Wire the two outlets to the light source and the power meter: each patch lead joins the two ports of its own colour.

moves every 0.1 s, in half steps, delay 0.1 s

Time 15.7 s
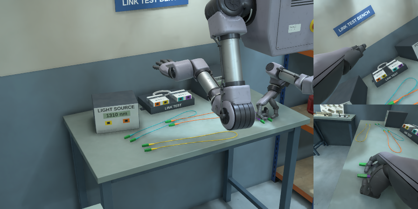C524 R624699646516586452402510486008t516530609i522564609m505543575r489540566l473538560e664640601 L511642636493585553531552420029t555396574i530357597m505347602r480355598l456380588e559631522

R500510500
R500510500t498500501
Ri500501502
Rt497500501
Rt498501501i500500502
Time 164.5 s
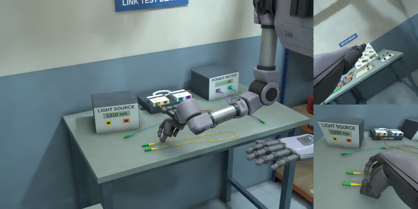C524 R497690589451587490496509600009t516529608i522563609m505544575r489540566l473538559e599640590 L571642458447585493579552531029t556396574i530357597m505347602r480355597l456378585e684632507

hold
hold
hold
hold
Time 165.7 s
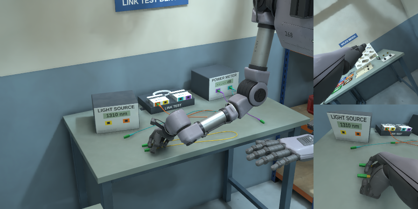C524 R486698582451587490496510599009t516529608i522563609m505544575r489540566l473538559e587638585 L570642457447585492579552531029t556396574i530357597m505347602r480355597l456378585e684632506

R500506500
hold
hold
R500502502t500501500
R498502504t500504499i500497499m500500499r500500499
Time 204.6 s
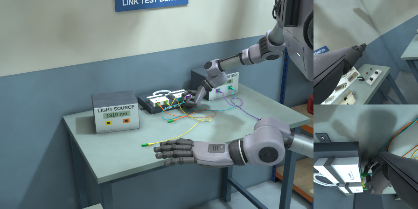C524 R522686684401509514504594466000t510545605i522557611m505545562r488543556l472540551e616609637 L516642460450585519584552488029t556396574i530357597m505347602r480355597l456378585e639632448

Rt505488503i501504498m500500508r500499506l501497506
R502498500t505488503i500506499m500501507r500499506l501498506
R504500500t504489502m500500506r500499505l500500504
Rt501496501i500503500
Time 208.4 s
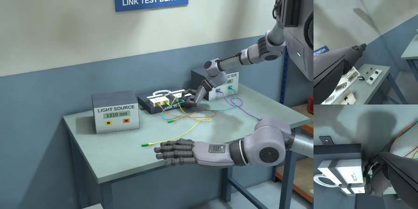C524 R522686686402509516504594466000t509540606i522556611m505545562r488543556l472540551e614609637 L516642460450585519584552488029t556396574i530357597m505347602r480355597l456378585e639632448

R502498494
Rt511524484i498473477
hold
R500500496
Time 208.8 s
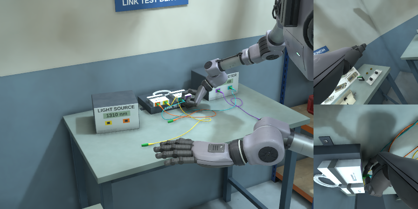C524 R523686685402510516504594466000t509540607i522556611m505545562r488543556l472540551e616609637 L516642460450585519584552488029t556396574i530357597m505347602r480355597l456378585e639632448

hold
Rt510524483i498473477
R500498498t509518489i499479484m500499503r500499502l500499502
R500498502t506503497i499493493m500499506r500497506l500499504
R500496502t504493501i500505498m500498509r500499507l501497506
Rt504491501i501506498m500499508r500500507l501498506
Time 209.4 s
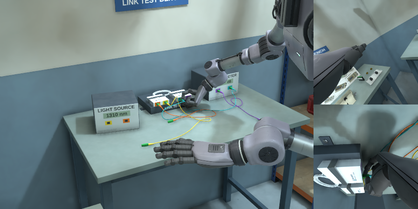C524 R523686685402510515504594466000t510539607i522556611m505544566r488541558l472539553e615609637 L516642460450585519584552488029t556396574i530357597m505347602r480355597l456378585e639632448

R510494505t504490501i501506499m500500506r500499506
R520494503502500500500t502496501i500504500r500499505l500500503
R538490500508492500500i500501500r500499502
R553482493516480499500t500499500i500501500
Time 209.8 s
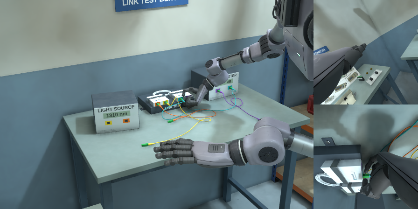C524 R525685686402509516504594467008t516530608i522563609m505543574r489540567l473537559e618607639 L516642460450585519584552488029t556396574i530357597m505347602r480355597l456378585e639632448

R555468487526466496500r500500499
R547462479534454496500
R543468479536450496500
R547478483538448498500
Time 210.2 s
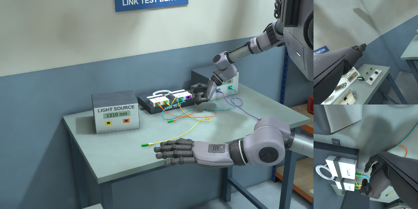C524 R535679682401510495511598486009t516529608i522564609m505544574r489540566l473537560e626594645 L516642460450585519584552488029t556396574i530357597m505347602r480355597l456378585e639632448

R547486489536448500500
R549488491536444500500
R547490493534444502500
R544492495532444504500
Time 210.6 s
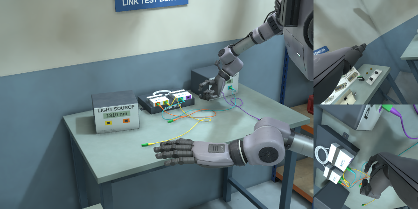C524 R546676678410518460511598519009t516529608i522564609m505544574r489540566l473537560e628584650 L516642460450585519584552488029t556396574i530357597m505347602r480355597l456378585e639632448

R544494495532442504500
R542496497532444504500
R540496496530444506500
R538498494526442508500
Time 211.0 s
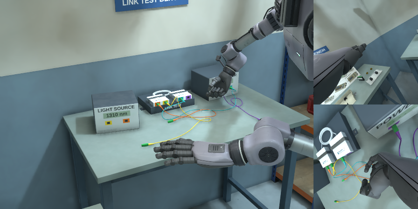C524 R557675676433529432495590543009t516529608i522564609m505544574r489540566l473537560e627580651 L516642460450585519584552488029t556396574i530357597m505347602r480355597l456378585e639632448

R538500494525442510500
R538502494523442511500
R538502494521440511500
R536504494521440511500
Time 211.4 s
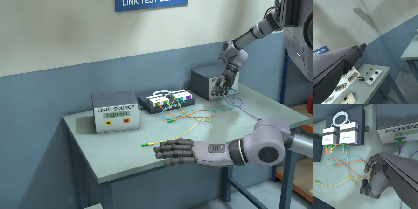C524 R567675674464540416467579552009t516529608i522564609m505544574r489540566l473537560e626582651 L516642460450585519584552488029t556396574i530357597m505347602r480355597l456378585e639632448

R536504494521442513500
R536506494519440515500
R536508494515440515500
R537508492513440517500
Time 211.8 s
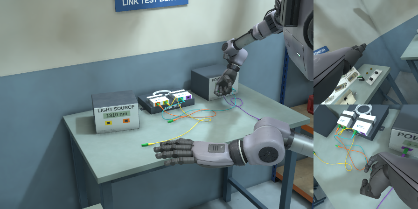C524 R576676673499552415438567542009t516529608i522564609m505544574r489540566l473537560e625584650 L516642460450585519584552488029t556396574i530357597m505347602r480355597l456378585e639632448

R537508492513440519500
R539508492511440519500
R539510492511438521500
R541512490509438523500
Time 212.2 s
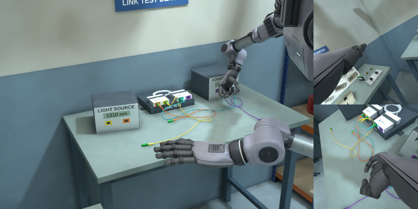C524 R586679672527562426417554514009t516529608i522564609m505544574r489540566l473537560e624588649 L516642460450585519584552488029t556396574i530357597m505347602r480355597l456378585e639632448

R541512488505440524500
R541512488503442524500
R545514491503442524500
R549516489502440526500
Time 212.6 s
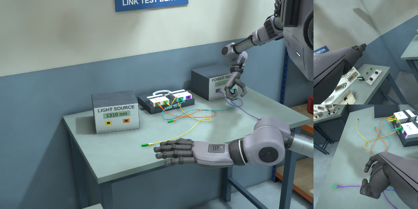C524 R595682671545571446411538476009t516529608i522564609m505544574r489540566l473537560e624590648 L516642460450585519584552488029t556396574i530357597m505347602r480355597l456378585e639632448

R551518487498442526500
R553520487496444526500
R553520487496452526500
R551516489497458522500
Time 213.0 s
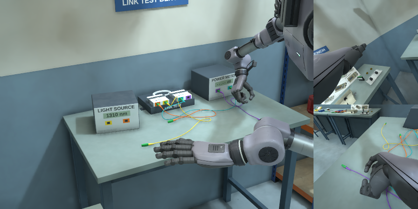C524 R606686669548581467423521439009t516529608i522564609m505544574r489540566l473537560e626592646 L516642460450585519584552488029t556396574i530357597m505347602r480355597l456378585e639632448

R543514491497468516500
R528512494497480512500
R514506497498490506500
hold
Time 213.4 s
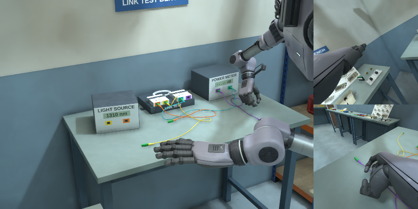C524 R615689667544587476438510422009t516529608i522564609m505544574r489540566l473537560e629593646 L516642460450585519584552488029t556396574i530357597m505347602r480355597l456378585e639632448

R500500500
hold
hold
B504501496
B512502489
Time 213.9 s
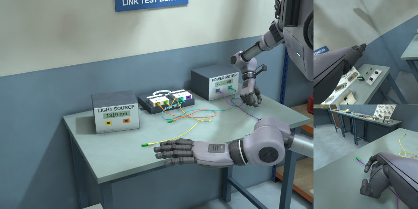C524 R616690667544587476439509421009t516529608i522564609m505544574r489540566l473537560e629593645 L516642460450585519584552488029t556396574i530357597m505347602r480355597l456378585e639632448

B521504481
B529506474
B536507466
B544508459
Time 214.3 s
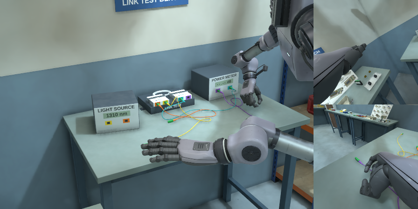C524 R616690666543587474435509425009t516529608i522564609m505544574r489540566l473537560e628593644 L505642464451585522584552484029t556396574i530357597m505347602r480355597l456378585e628632446

B551509453
B556510448
B561510443
B564510440
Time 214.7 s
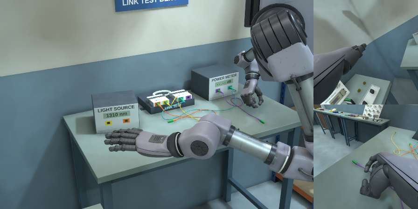C524 R615690663538587467424509436009t516529608i522564609m505544574r489540566l473537560e623593638 L474642481455585529580552471029t556396574i530357597m505347602r480355597l456378585e587632444

B567511438
B568511437
B568511437
B567511437
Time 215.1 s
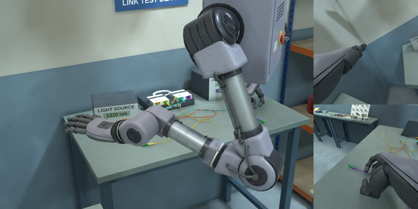C524 R614690659532587462414509450009t516529608i522564609m505544574r489540566l473537560e618593634 L444642504461585536574552458029t556396574i530357597m505347602r480355597l456378585e554632448

B566511438
B565510439
B561510443
B556510448
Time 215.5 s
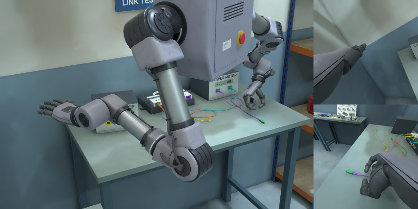C524 R612690656524587456406509467009t516529608i522564609m505544574r489540566l473537560e612593631 L416642536468585543565552445029t556396574i530357597m505347602r480355597l456378585e513632459

B551509453
B544508460
B537507465
B529506472
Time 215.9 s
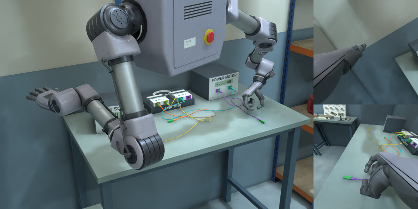C524 R609690654518587453402509480009t516529608i522564609m505544574r489540566l473537560e606593629 L398642563475585547556552436029t556396574i530357597m505347602r480355597l456378585e484632473

B520504481
B513503488
hold
hold
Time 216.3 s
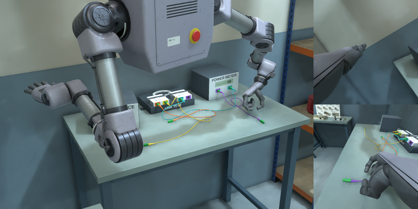C524 R609690653514587452401509487009t516529608i522564609m505544574r489540566l473537560e603593628 L392642576478585549552552432029t556396574i530357597m505347602r480355597l456378585e471632481

hold
hold
hold
hold
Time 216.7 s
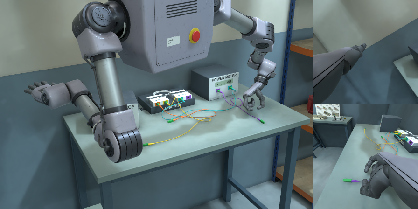C524 R609690653515587452401509487009t516529608i522564609m505544574r489540566l473537560e603593628 L392642576478585549552552432029t556396574i530357597m505347602r480355597l456378585e471632481

R502502496
R507508482
R514516467
R523524453500502500500
